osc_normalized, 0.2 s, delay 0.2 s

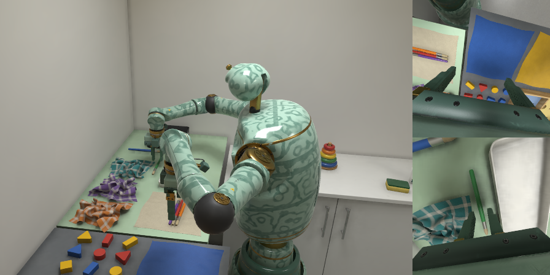R 557 -292 47, 0 0 -100, -100 -5 0, 28. L 329 296 203, 0 0 -100, -1 100 0, 110. Base. Camera 110 1235 857, 13 -91 -40, -99 -15 3

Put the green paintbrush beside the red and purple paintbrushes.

[-0.005, -0.013, -0.050, 0.000, 0.000, 0.000, 0.55, 0.000, 0.000, 0.000, 0.000, 0.000, 0.000, -1.00, 0.000, 0.000, 0.000]
